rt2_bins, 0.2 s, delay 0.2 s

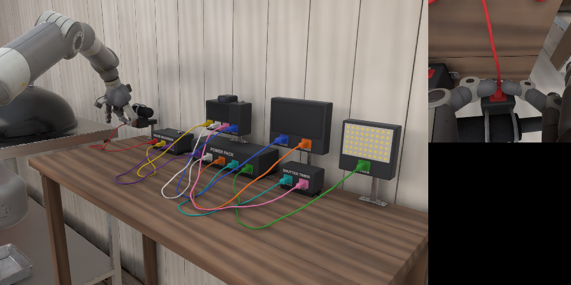R 742 480 94, 37 12 -92, 0 99 13, 5, tips 0 -16 158, 30 107 171, 0 12 161, -30 95 176. Base. Camera -51 -783 392, 70 67 -25, 69 -72 0

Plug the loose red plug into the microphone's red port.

0 103 128 150 128 128 128 217 128 121 128 128 133 125 128 135 128 128 137 123 128 128 128
